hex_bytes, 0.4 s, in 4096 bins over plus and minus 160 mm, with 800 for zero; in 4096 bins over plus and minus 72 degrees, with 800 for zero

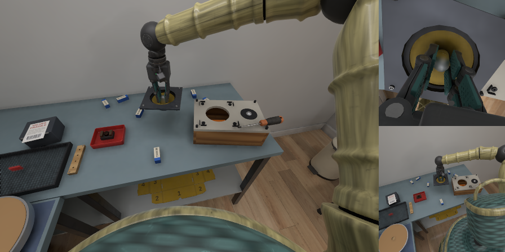R -116 381 551, 0 100 -1, 100 0 -3, 22. Base. Head 3 46. Camera 568, 0 72 69, 100 0 0

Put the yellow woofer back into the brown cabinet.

7D7B4A78A800800800FF4800800800800800
